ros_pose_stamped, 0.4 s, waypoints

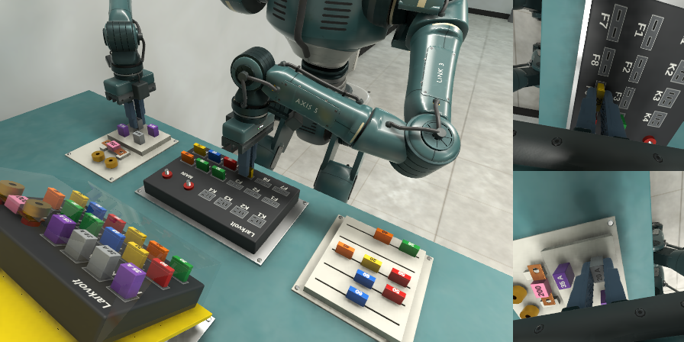R 351 -326 836, 0 0 -100, -100 0 0, 14. L 366 22 859, 1 0 -100, 100 0 1, 8. Base. Camera 815 303 1265, -68 -39 -61, -54 84 7
right_pose: {position: {x: 0.3509, y: -0.3264, z: 0.8362}, orientation: {x: -0.707, y: 0.708, z: -0.001, w: 0.001}}
right_gripper: {position: 0.0144}
left_pose: {position: {x: 0.3664, y: 0.0219, z: 0.8586}, orientation: {x: 0.709, y: 0.706, z: 0.003, w: 0.005}}
left_gripper: {position: 0.0078}
base: {forward: 0.0000, left: 0.0000, turn_left: 0.000}

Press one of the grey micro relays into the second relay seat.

right_pose: {position: {x: 0.3509, y: -0.3270, z: 0.8361}, orientation: {x: -0.710, y: 0.704, z: 0.001, w: -0.004}}
right_gripper: {position: 0.0000}
left_pose: {position: {x: 0.3664, y: 0.0220, z: 0.8606}, orientation: {x: 0.707, y: 0.707, z: -0.001, w: 0.003}}
left_gripper: {position: 0.0218}
base: {forward: 0.0001, left: 0.0000, turn_left: 0.000}
